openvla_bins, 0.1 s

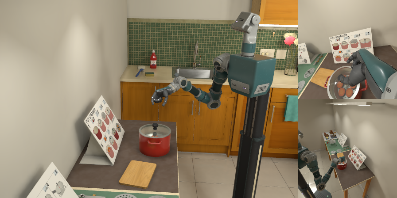R 57 28 1783, -21 82 -53, -97 -12 19, 31, tips 15 15 124, 15 78 125, 7 43 74, -10 40 66, -21 39 59. Base. Camera 912, 2 -94 -34

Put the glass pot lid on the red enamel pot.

done
